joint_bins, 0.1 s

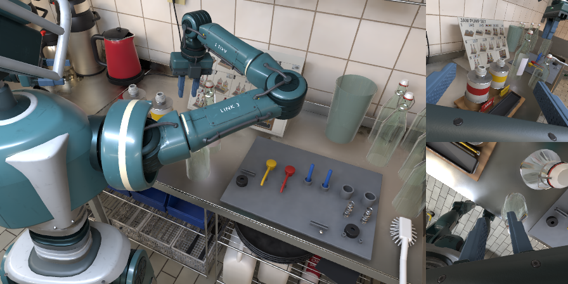R joints 113 68 -95 116 -69 93 28, 383 -265 289, 0 17 -99, 37 -92 -16, 29. L joints 67 66 -76 98 -12 45 -94, 499 168 273, 24 -97 -10, -97 -24 -1, 110. Torso joints 508. Base. Camera -400 -401 819, 73 6 -68, 7 -100 0

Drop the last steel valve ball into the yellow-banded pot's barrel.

126 149 129 135 121 130 122 68 128 128 128 127 128 129 128 255 128 128 128 128
